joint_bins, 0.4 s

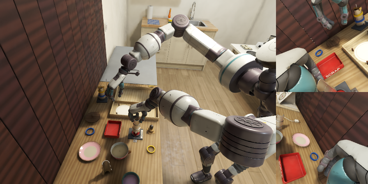R joints -18 125 26 95 112 -27 1, 800 -424 205, 2 0 -100, 94 34 1, 36, tips 21 30 153, 34 86 155, 9 86 155. L joints 131 8 -112 98 61 -58 83, 710 -227 149, 0 0 -100, -93 36 0, 17, tips 22 -32 153, 23 -83 154, 9 -56 78. Torso joints 427. Camera 936 414 900, -26 -75 -61, -95 30 4

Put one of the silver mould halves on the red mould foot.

128 128 128 128 128 128 128 79 128 128 128 128 128 128 128 128 128 126 128 127 127 125 128 130 5 128 128 128 128 128 128 128 128 128 128
